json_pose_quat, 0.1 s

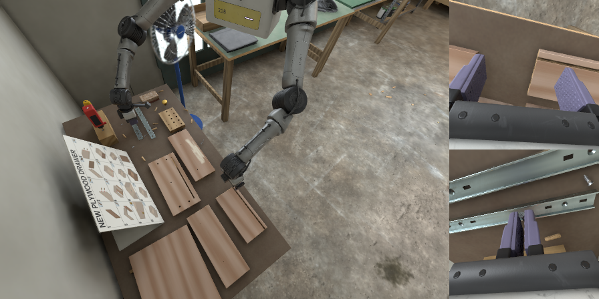R 512 -366 824, -1 0 -100, 58 81 0, 6. L 589 244 871, -20 -3 -98, 48 87 -13, 94. Base. Camera 961 343 1700, -50 -19 -85, -43 90 5
{"right": {"position": [0.512, -0.366, 0.824], "rotation": [0.004, -0.307, -0.952, -0.001], "gripper": 0.006}, "left": {"position": [0.589, 0.244, 0.871], "rotation": [0.093, -0.253, -0.962, 0.042], "gripper": 0.094}, "base": [0.000, 0.000, 0.000]}

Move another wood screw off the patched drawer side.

{"right": {"position": [0.517, -0.419, 0.822], "rotation": [0.003, -0.308, -0.951, 0.000], "gripper": 0.000}}
